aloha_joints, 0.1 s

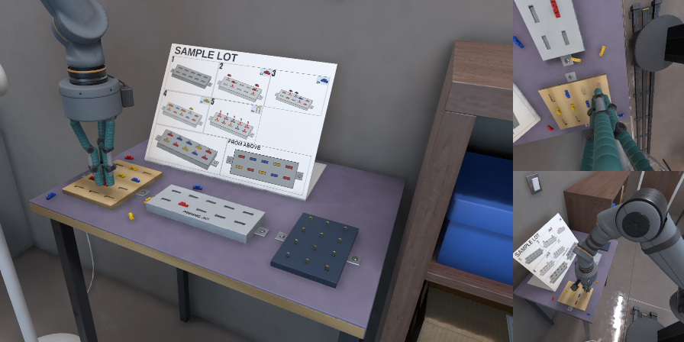R joints -18 28 44 105 -9 35 40, 580 -20 53, 0 0 -100, -86 -51 0, 8. Torso joints 772. Base. Camera 88 -580 441, 81 37 -46, 43 -90 4
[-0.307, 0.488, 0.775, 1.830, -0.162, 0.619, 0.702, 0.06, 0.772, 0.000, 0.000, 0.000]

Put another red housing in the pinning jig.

[-0.205, 0.484, 0.801, 1.762, -0.173, 0.669, 0.589, 0.05, 0.773, 0.000, 0.000, 0.000]
